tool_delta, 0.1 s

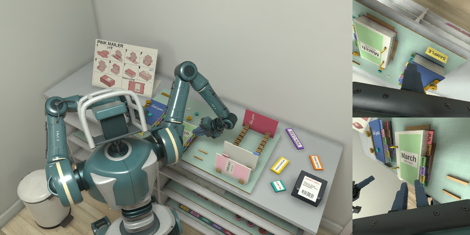R 108 1103 1046, -67 68 29, 68 73 -12, 16. L -159 1087 1109, 32 91 27, -90 20 38, 0. Base. Camera 1233, 0 69 72, 100 -1 0

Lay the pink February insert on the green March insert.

R490494475492491484500 L500500500 B500500500
